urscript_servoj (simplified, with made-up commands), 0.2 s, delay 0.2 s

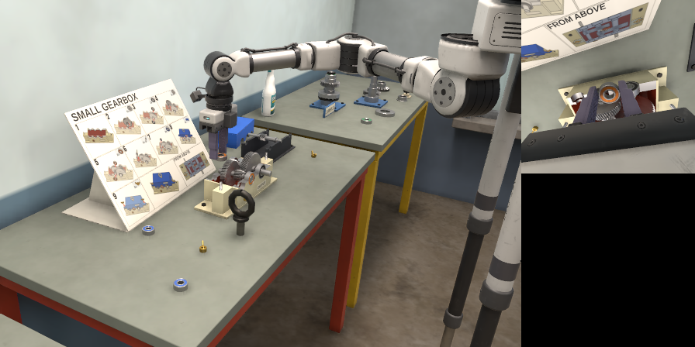R joints 50 92 -94 90 92 -86 -129, 796 -45 105, 0 0 -100, -18 -98 0, 34. Torso joints 594. Base. Camera 360 1086 569, 25 -88 -40, -96 -29 5
servoj([0.8646, 1.6054, -1.6489, 1.5749, 1.6019, -1.4943, -2.2536])
rq_move(177)
set_torso([0.594])
set_base([0.000, 0.000, 0.0000])

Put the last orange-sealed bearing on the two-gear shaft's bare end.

servoj([0.8574, 1.5701, -1.6825, 1.5638, 1.5680, -1.4575, -2.2532])
rq_move(182)
set_torso([0.597])
set_base([0.000, 0.000, -0.0002])
